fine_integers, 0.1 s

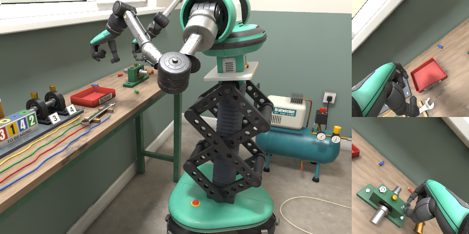R 467 -63 917, 6 0 -100, 99 11 6, 5, tips 14 32 124, 15 61 126, 6 44 68, -10 41 61, -21 40 55. L 418 308 975, 1 1 -100, -100 0 -1, 31, tips 16 -15 107, 16 -78 108, 6 -44 75, -10 -40 66, -22 -39 60. Base. Camera -217 1233 1227, 32 -86 -40, -94 -35 1
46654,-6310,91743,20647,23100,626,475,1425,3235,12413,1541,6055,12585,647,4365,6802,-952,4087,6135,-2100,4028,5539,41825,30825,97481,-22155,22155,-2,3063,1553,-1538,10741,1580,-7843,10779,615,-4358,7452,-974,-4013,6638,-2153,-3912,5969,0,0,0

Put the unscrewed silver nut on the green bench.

45873,-6930,91709,20144,23552,637,0,1462,3754,12281,1610,5563,12426,638,4357,6825,-960,4101,6109,-2065,3977,5547,41825,30832,97476,-22155,22156,-4,3067,1558,-1532,10734,1524,-7829,10747,615,-4357,7512,-976,-4017,6652,-2048,-3915,5973,6,0,2
